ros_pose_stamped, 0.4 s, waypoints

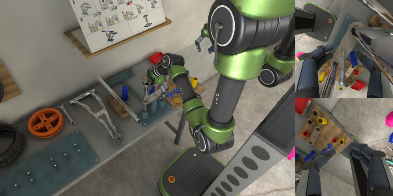R 382 -244 253, 0 0 -100, -71 -70 0, 39, tips 0 -29 145, 12 27 147, -12 27 147. L 395 122 164, -2 -2 -100, 95 33 -3, 53, tips 0 36 145, 12 -34 147, -12 -35 147. Base. Camera -62 656 960, 44 -46 -77, -69 -72 4
right_pose: {position: {x: 0.3817, y: -0.2441, z: 0.2534}, orientation: {x: 0.922, y: -0.387, z: 0.002, w: 0.001}}
right_gripper: {position: 0.0394}
right_thumb: {thumb_x: 0.0000, thumb_y: -0.0291, thumb_z: 0.1452}
right_index: {index_x: 0.0115, index_y: 0.0275, index_z: 0.1470}
right_middle: {middle_x: -0.0115, middle_y: 0.0274, middle_z: 0.1467}
left_pose: {position: {x: 0.3954, y: 0.1219, z: 0.1644}, orientation: {x: -0.580, y: -0.814, z: 0.013, w: 0.003}}
left_gripper: {position: 0.0534}
left_thumb: {thumb_x: 0.0000, thumb_y: 0.0359, thumb_z: 0.1454}
left_index: {index_x: 0.0115, index_y: -0.0341, index_z: 0.1467}
left_middle: {middle_x: -0.0115, middle_y: -0.0349, middle_z: 0.1467}
base: {forward: 0.0000, left: 0.0000, turn_left: 0.000}

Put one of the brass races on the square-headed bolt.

right_pose: {position: {x: 0.3737, y: -0.1913, z: 0.2069}, orientation: {x: 0.975, y: -0.221, z: 0.000, w: 0.001}}
right_gripper: {position: 0.0449}
right_thumb: {thumb_x: 0.0000, thumb_y: -0.0317, thumb_z: 0.1452}
right_index: {index_x: 0.0115, index_y: 0.0301, index_z: 0.1469}
right_middle: {middle_x: -0.0115, middle_y: 0.0303, middle_z: 0.1466}
left_pose: {position: {x: 0.3946, y: 0.1347, z: 0.2503}, orientation: {x: -0.570, y: -0.822, z: 0.013, w: 0.003}}
left_gripper: {position: 0.0643}
left_thumb: {thumb_x: 0.0000, thumb_y: 0.0439, thumb_z: 0.1454}
left_index: {index_x: 0.0115, index_y: -0.0431, index_z: 0.1467}
left_middle: {middle_x: -0.0115, middle_y: -0.0429, middle_z: 0.1467}
base: {forward: 0.0001, left: -0.0003, turn_left: 0.000}
